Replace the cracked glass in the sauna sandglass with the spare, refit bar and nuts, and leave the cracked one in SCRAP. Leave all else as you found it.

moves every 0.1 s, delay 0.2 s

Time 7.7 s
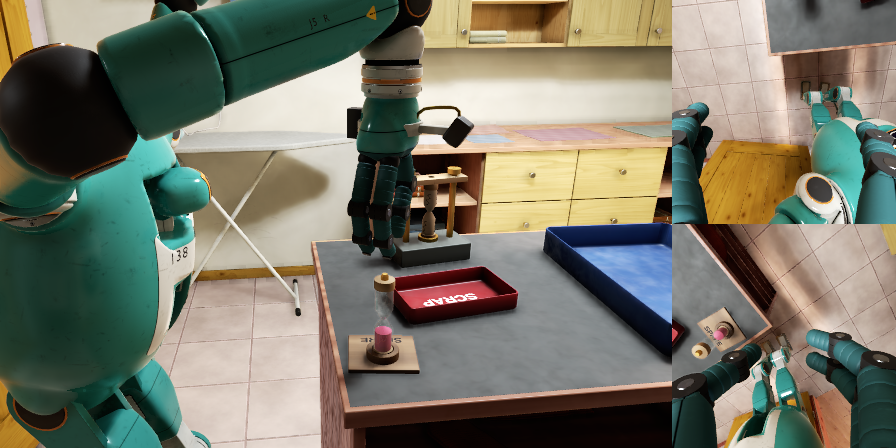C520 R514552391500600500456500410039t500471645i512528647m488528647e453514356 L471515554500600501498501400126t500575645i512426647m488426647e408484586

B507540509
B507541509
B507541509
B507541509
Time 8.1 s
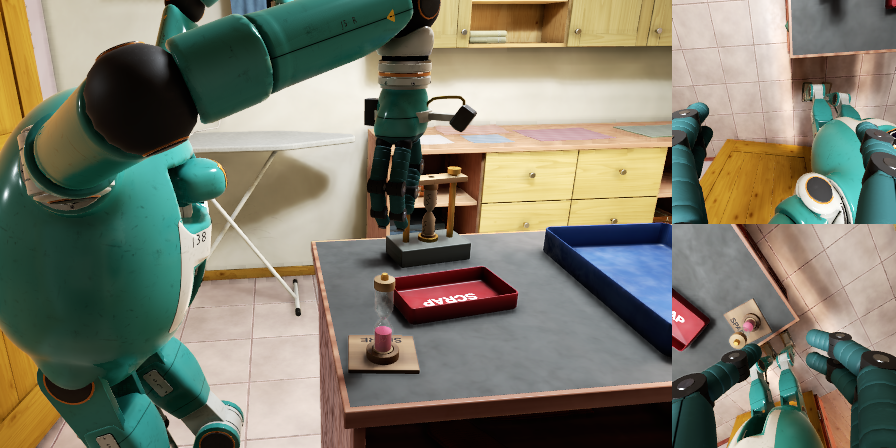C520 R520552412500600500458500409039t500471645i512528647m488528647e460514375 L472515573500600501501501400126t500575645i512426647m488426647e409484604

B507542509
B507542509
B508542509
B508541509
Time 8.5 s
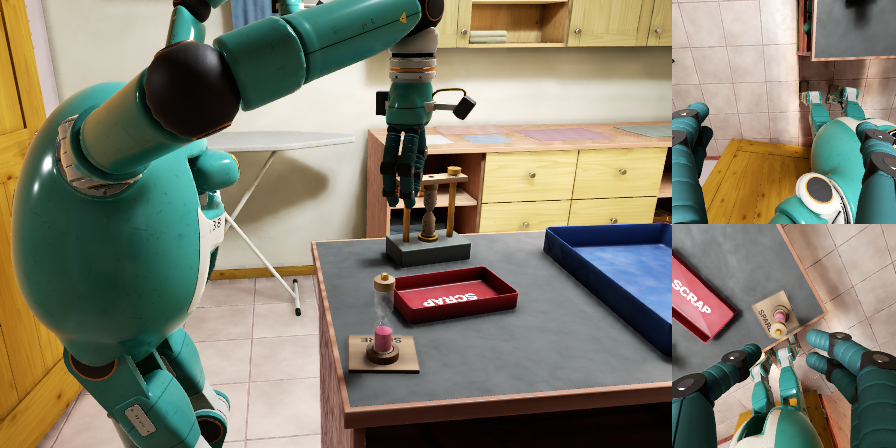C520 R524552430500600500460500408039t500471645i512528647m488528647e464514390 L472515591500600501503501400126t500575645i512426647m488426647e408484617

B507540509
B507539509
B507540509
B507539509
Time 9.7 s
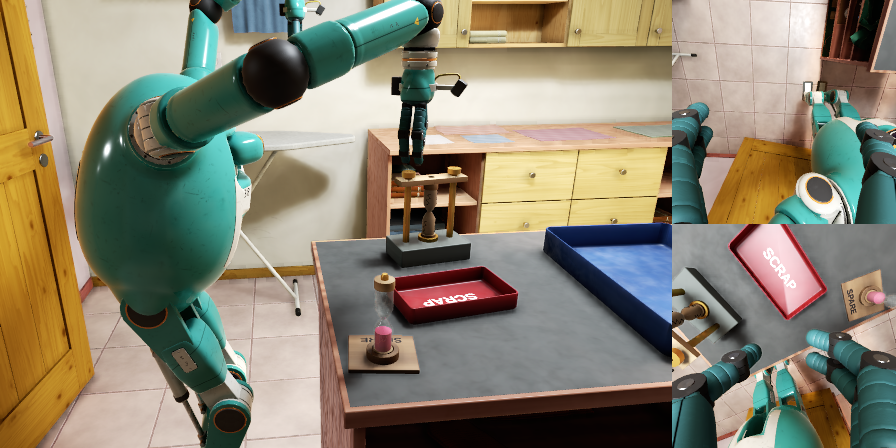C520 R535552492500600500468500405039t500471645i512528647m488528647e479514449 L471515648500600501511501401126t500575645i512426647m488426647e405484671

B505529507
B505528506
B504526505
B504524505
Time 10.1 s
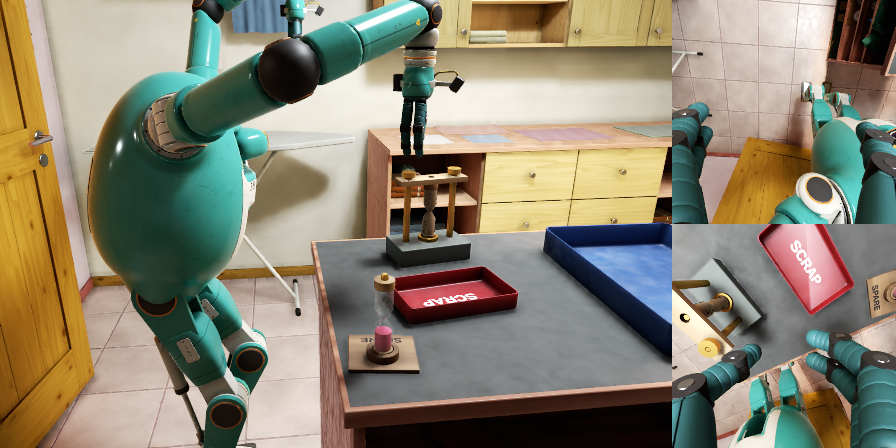C520 R538552508500600500470500405039t500471645i512528647m488528647e482514463 L470515662500600501513501401126t500575645i512426647m488426647e404484684

B504522505
B504520505
B503518504
B503517504
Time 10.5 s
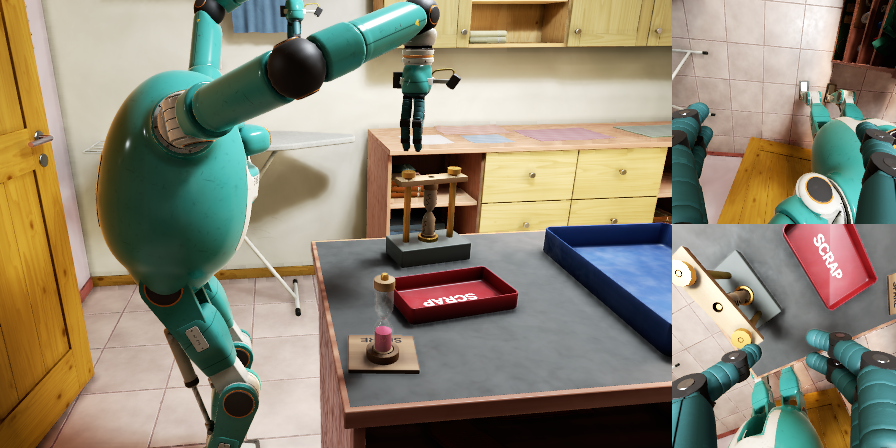C520 R539552519500600500471500404039t500471645i512528647m488528647e484514472 L469515672500600501515501401126t500575645i512426647m488426647e403484692

B503515503
B503513503
B502511502
B501509502
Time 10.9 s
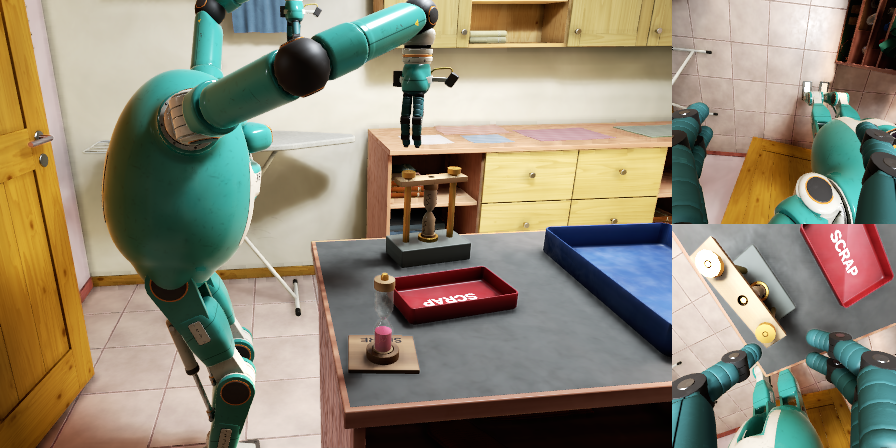C520 R540552528500600500472500404039t500471645i512528647m488528647e486514481 L468515681500600501516501401126t500575645i512426647m488426647e401484700

B501506502
B501504501
B501503500
hold
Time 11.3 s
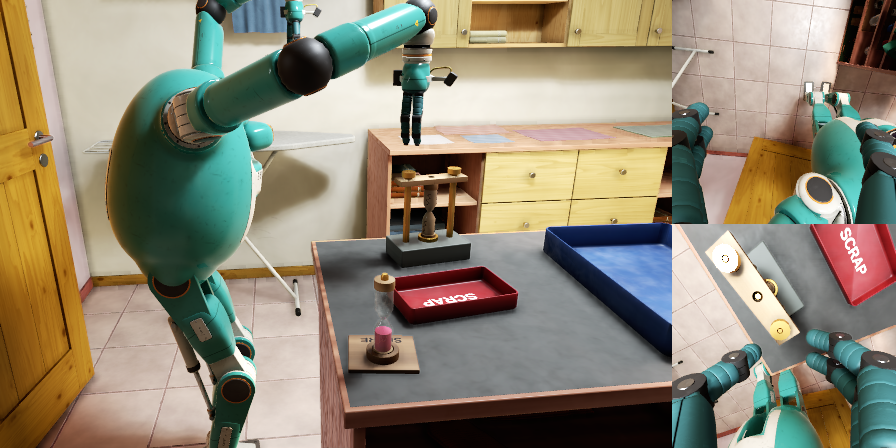C520 R540552533500600500473500404039t500471645i512528647m488528647e486514484 L468515685500600501517501401126t500575645i512426647m488426647e401484703

hold
hold
R499508501500503500500t500502500i500497500m500497500
R499517503500506500500t500503500
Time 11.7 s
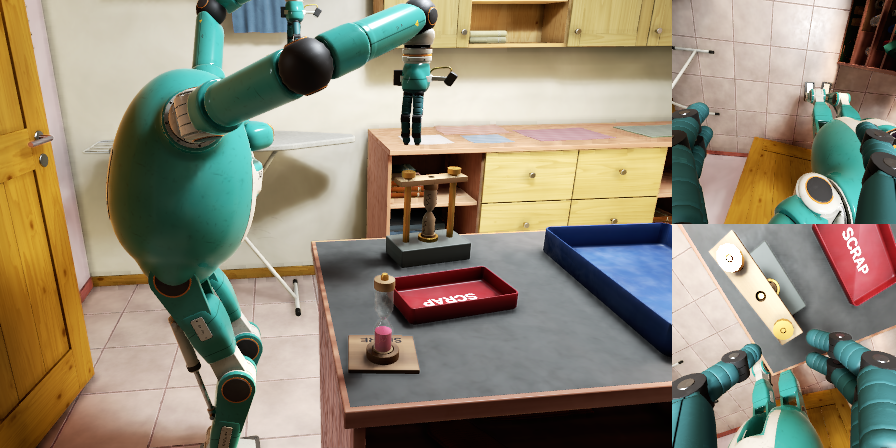C520 R540552533500600500473500404039t500471645i512528647m488528647e486514485 L468515686500600501517501401126t500575645i512426647m488426647e401484704

R498527503500509500500t500509498i500493498m500493498
R498532503500510500500t500502500i500498500m500498500
R498531503500508500500i500501500m500501500
R499525502500506500500t500497501
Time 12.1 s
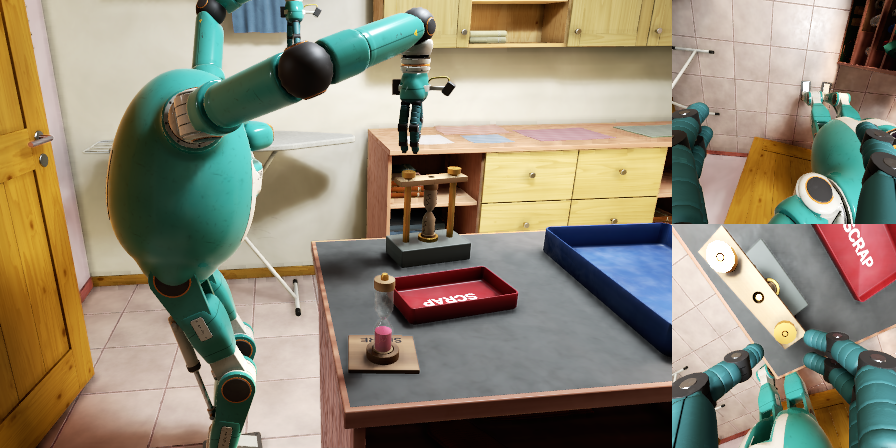C520 R540559534500600500465500406033t500474645i512524646m488524646e486516484 L468515686500600501517501401126t500575645i512426647m488426647e401484704

R500519501
R500513500
R500507500
hold
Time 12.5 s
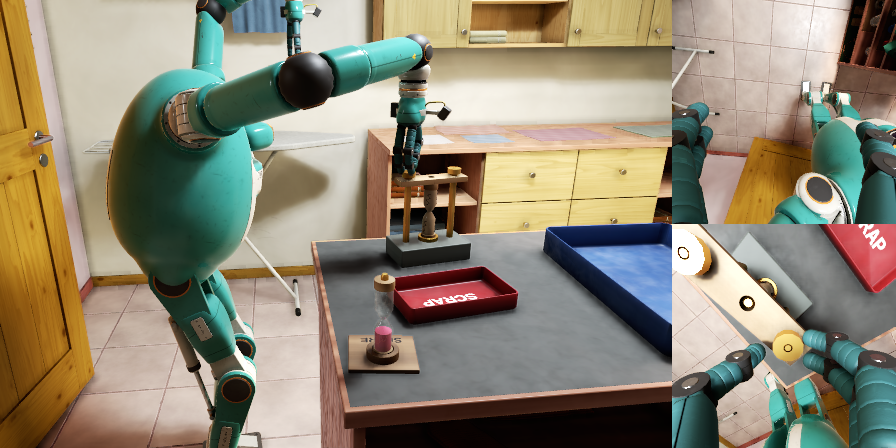C520 R539570535500600499457500410033t500474645i512525646m488525646e486520483 L468515685500600501517501401126t500575645i512426647m488426647e401484704

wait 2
Rt500504500i500496500m500496500
R500500499
R500500499501498500500t500505500i500496500m500496500
R499501500501496500500t500504500i500496500m500496500
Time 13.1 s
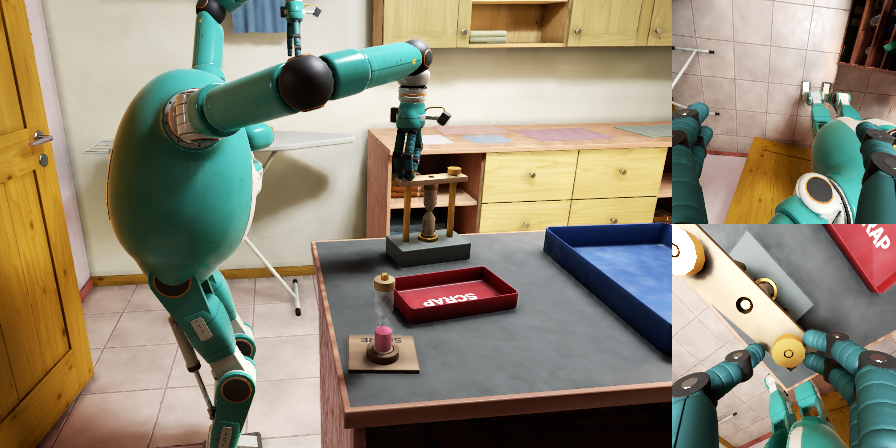C520 R539572535500600500457500410030t500476645i512524646m488524646e486520482 L468515685500600501517501401126t500575645i512426647m488426647e401484704

R499500500500490500500t500504500i500496500m500496500
R500500500500481500500t500504500i500501500m500496500
R500501501500470500500t500506498i500496499m500497499
R500501501500461500500t500516493i500487495m500489496
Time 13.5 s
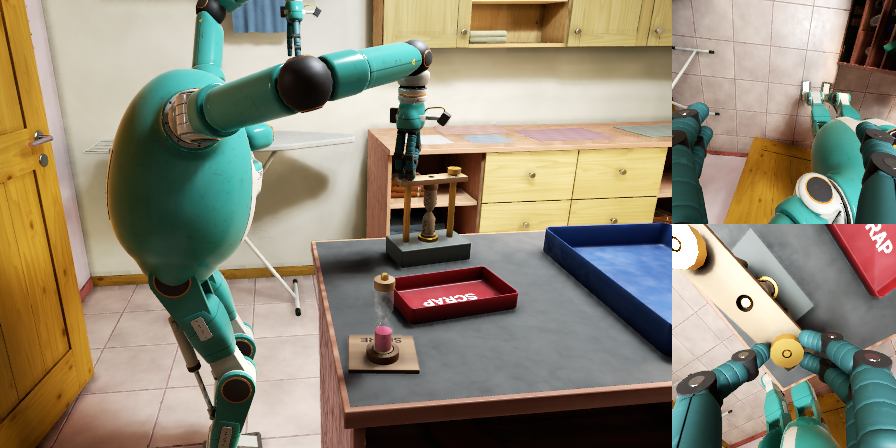C520 R539572535500600500464500407024t500480645i512521646m488520646e486521482 L468515685500600501517501401126t500575645i512426647m488426647e401484704

R499500500500456499500
R499500500500454499500t500515493i500486495m500487495
R500499499500454499500i500487496
R500499499500454500500m500488496
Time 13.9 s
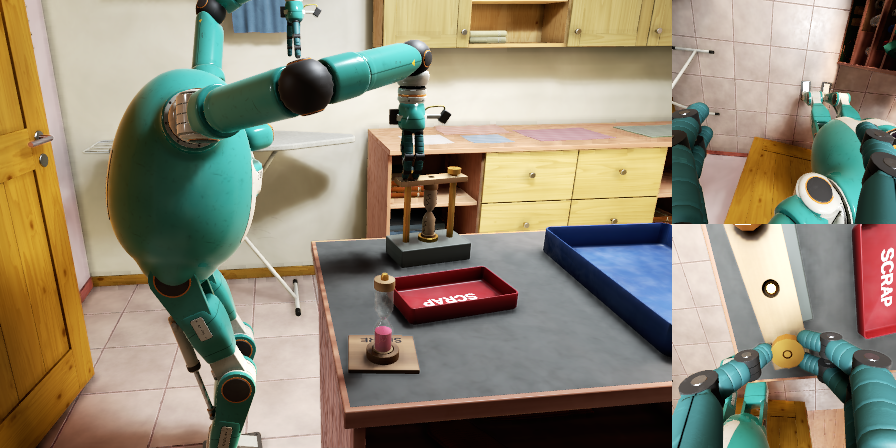C520 R538572535500600500516500401020t500482645i512519646m488519646e486522481 L468515685500600501517501401126t500575645i512426647m488426647e401484704

R500499500500454500500t500517493i500487496m500487496
R499500500499454499500t500519492i500486495m500486495
R499500500500453499500
R500499499500454500500t500520490i500484494m500485494
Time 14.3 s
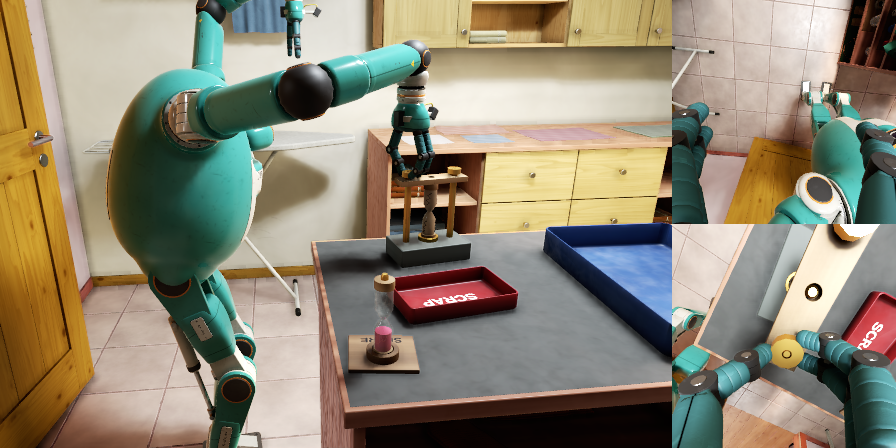C520 R538572535500600501580500440019t500482645i512519646m488518646e486524481 L468515685500600501517501401126t500575645i512426647m488426647e401484704

R500499499500454500500t500519491
R500500499500453500500i500485494
R500500499500454500500t500521490i500483494m500483494
R501499500499454500500
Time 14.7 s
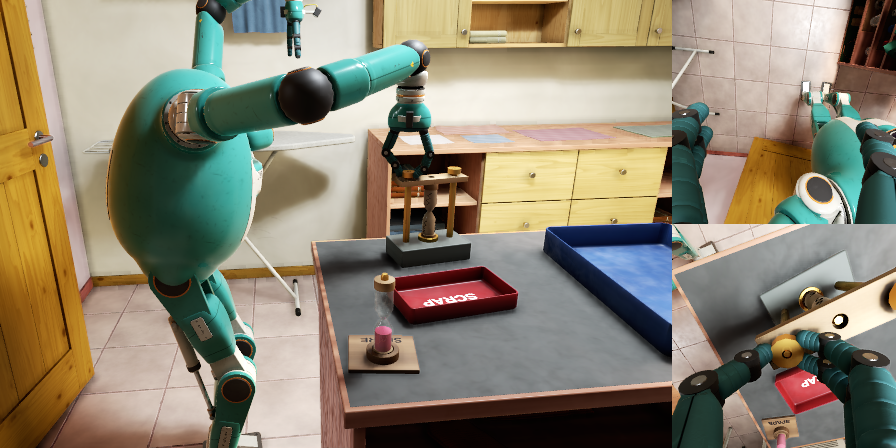C520 R538572534501600501600500495019t500482644i512518646m488518646e486526480 L468515685500600501517501401126t500575645i512426647m488426647e401484704

R501499500499453500500
R501500500500454500500
R501500499500454500500
R501500500500454500500
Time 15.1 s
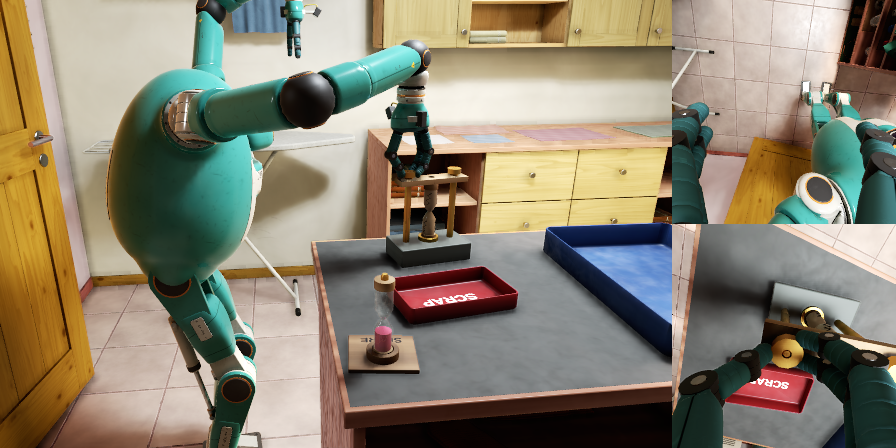C520 R538572534500600501581500559018t500482644i512518646m488518646e487527481 L468515685500600501517501401126t500575645i512426647m488426647e401484704

R501500500500453500500i500484494m500485494
R501500500501453500500
R501500500500454500500
R501500501500454500500t500520491
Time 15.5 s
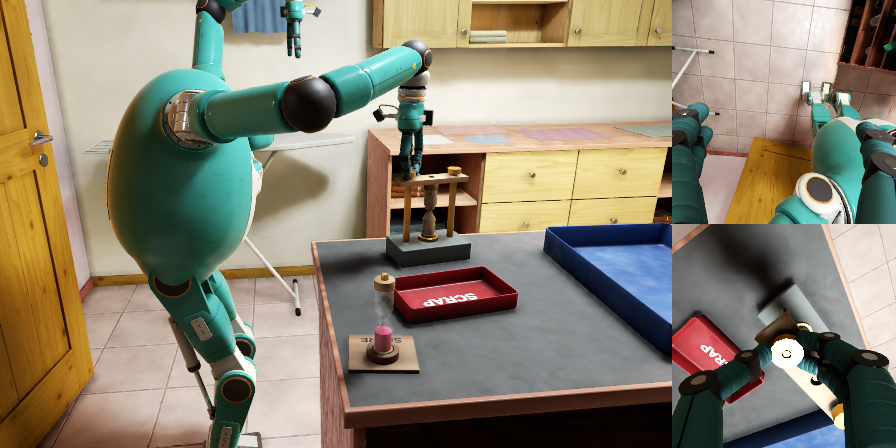C520 R538572534499600501517499599018t500483644i512518646m488518646e488530481 L468515685500600501517501401126t500575645i512426647m488426647e401484704

R501500501500454500500
R501500501500454500500
R500500501500453500500
R500500501500454500500
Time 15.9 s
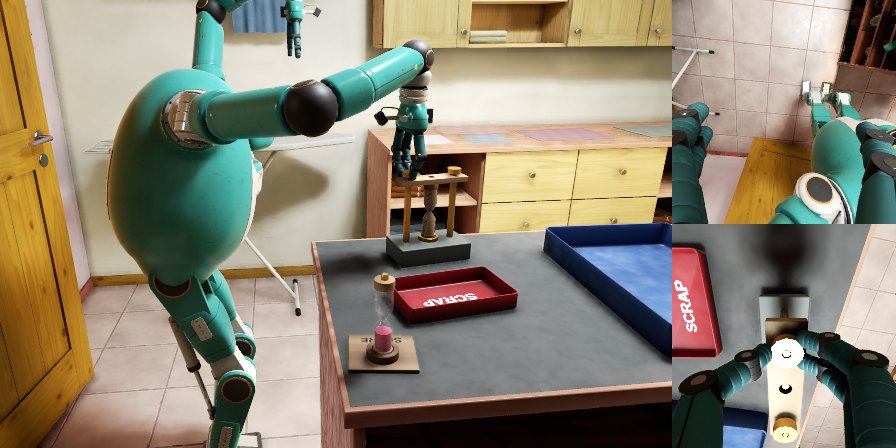C520 R539572534499600501459499591018t500482644i512518646m488518646e488531481 L468515685500600501517501401126t500575645i512426647m488426647e401484704

R500500501500454500500
R500500501500454500500
R500500501500454500500
R499500501500454500500
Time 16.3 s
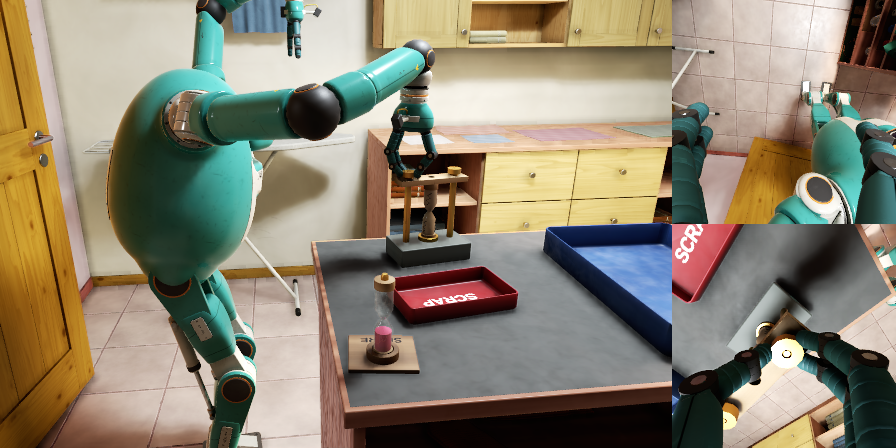C520 R539572534499600500407499536018t500482644i512518646m488518646e490533482 L468515685500600501517501401126t500575645i512426647m488426647e401484704

R499500501500453499500
R499500501500453499500
R499500501500461500500
R499500501500478500500
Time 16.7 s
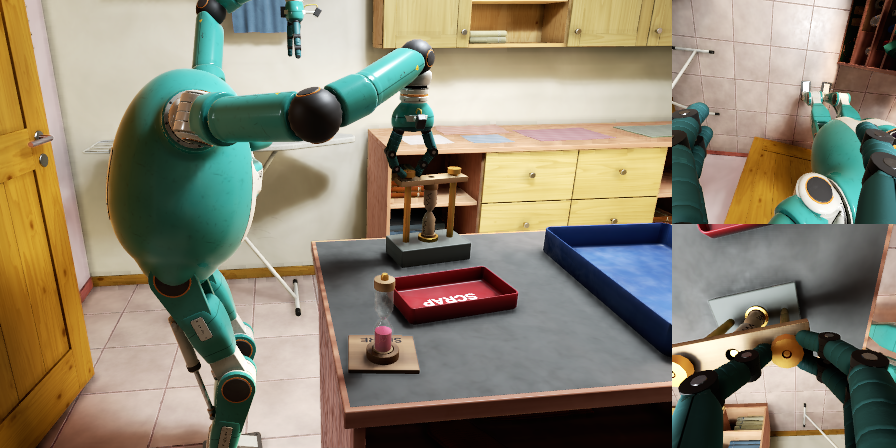C520 R539572534499600500403499478018t500482644i512518646m488518646e490534482 L468515686500600501517501401126t500575645i512426647m488426647e401484704

hold
hold
R500500500500501500500t500517493i500487495m500487496e499495499
R501500500500503500500t500507497i500494498m500495498e498493499
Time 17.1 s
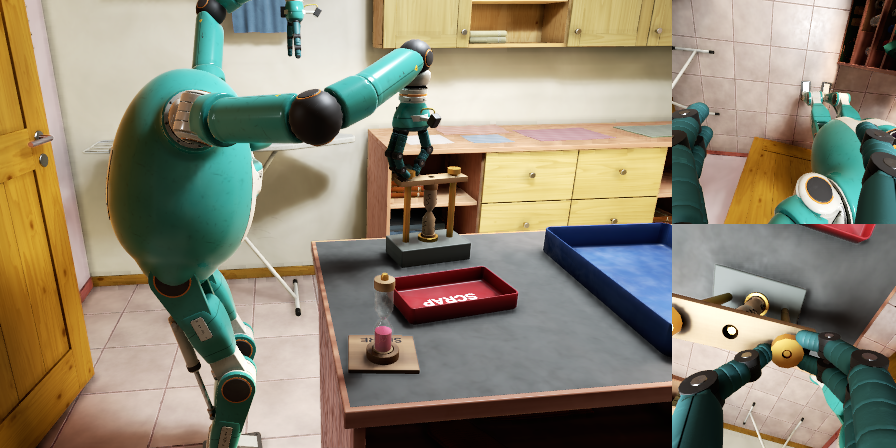C520 R539572535500600499417499444018t500482644i512518646m488518646e490535483 L468515685500600501517501401126t500575645i512426647m488426647e401484704

R501500500501504500500t500499500i500501500m500501500e498494499
R500500500501508500500t500498500i500502500m500501500e498494499
R500500500500527500500t500497500i500502500m500502500
R501500500500547500500t500497500i500503500m500503500
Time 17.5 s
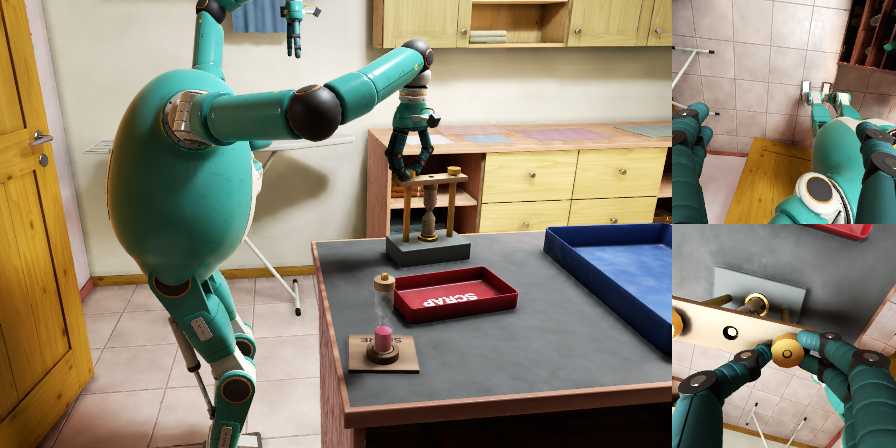C520 R539572535500600500415500447021t500482645i512520646m488520646e490533482 L468515686500600501517501401126t500575645i512426647m488426647e401484704

R501500499500557500500
R500499499500559500500
R499499499500558500500e498495499
R500500499500559500500
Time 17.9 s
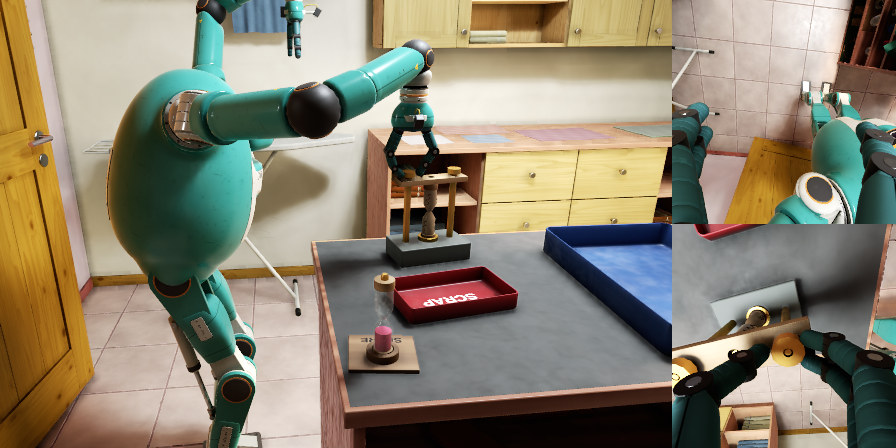C520 R539572534499600500400499502027t500478645i512523646m488523646e489532482 L468515686500600501517501401126t500575645i512426647m488426647e401484704

R500500499500559500500t500498500
R499501500500559500500i500501500m500501500
R499500500500558500500e498495499
R499500500500559500500t500498500
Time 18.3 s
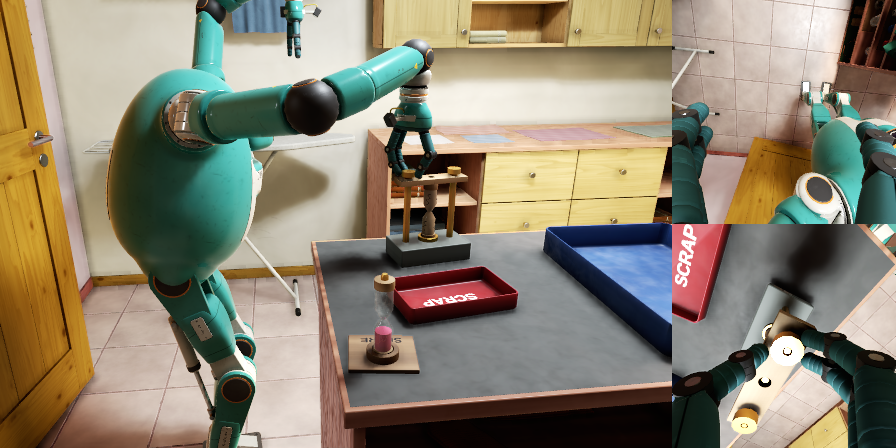C520 R539572534500600500437500578029t500477645i512523646m488523646e489530482 L468515686500600501517501401126t500575645i512426647m488426647e401484704

R499500500500559500500
R499500500500559500500
R500500500500558500500e498495499
R500500500500559500500
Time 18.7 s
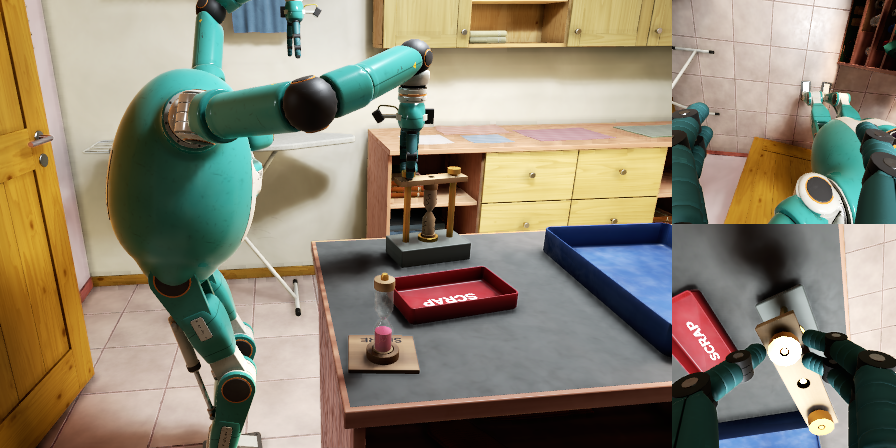C520 R539572534500600500518500598032t500475645i512524646m488524646e488529481 L468515685500600501517501401126t500575645i512426647m488426647e401484704

R499500501500559500500
R499500501500559500500
R500500501501559500500
R500500501501558500500e499495500
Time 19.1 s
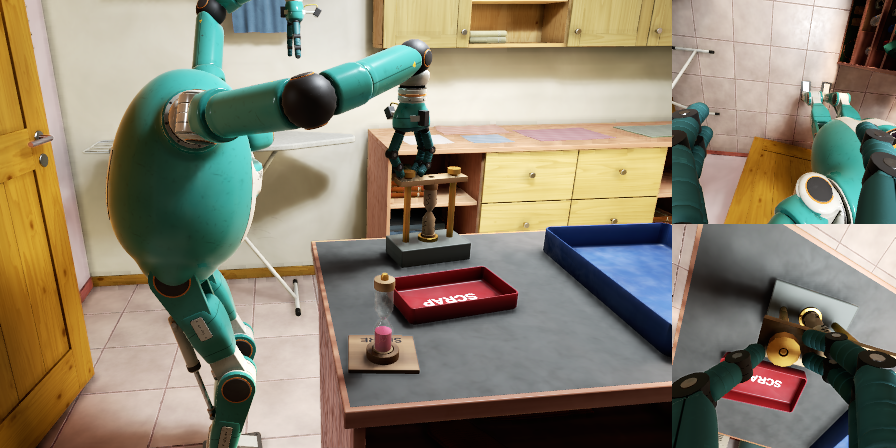C520 R538572534500600500592500540032t500474645i512524646m488524646e488527481 L468515685500600501517501401126t500575645i512426647m488426647e401484704

R500500501500558500500
R500499501500559500500
R501500501500559500500
R501500500500559500500
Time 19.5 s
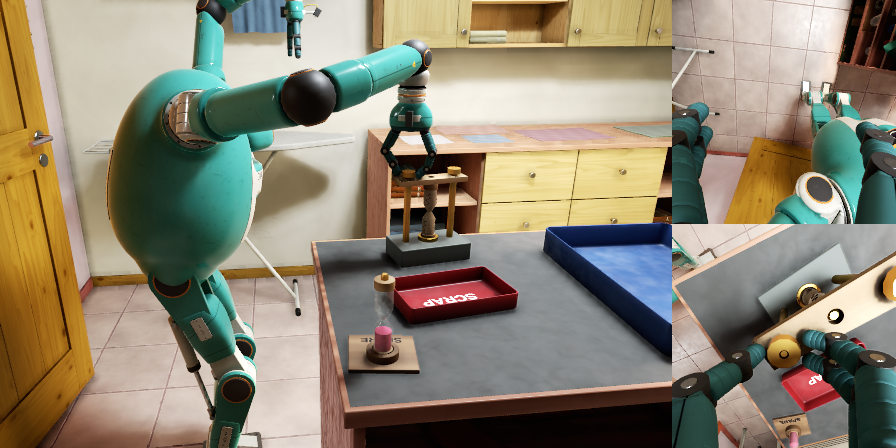C520 R538572535500600500590500457032t500474645i512524646m488524646e487526481 L468515685500600501517501401126t500575645i512426647m488426647e401484704

R501500500500559500500e499495501
R501500500500555500500
R500500500500535500500
R500501500500513500500
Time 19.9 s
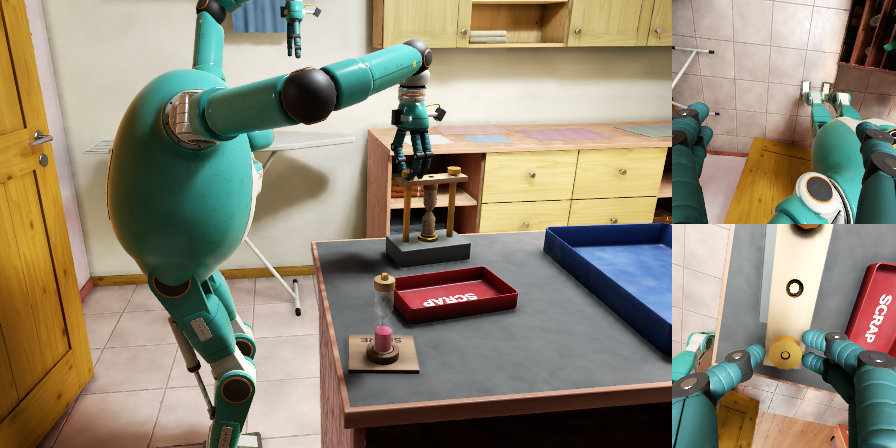C520 R539572535500600500526500403032t500474645i512524646m488524646e487524482 L468515685500600501517501401126t500575645i512426647m488426647e401484703

R500500500
hold
Rt500503500i500497500m500497500
R500500501500499500500i500496500m500496500
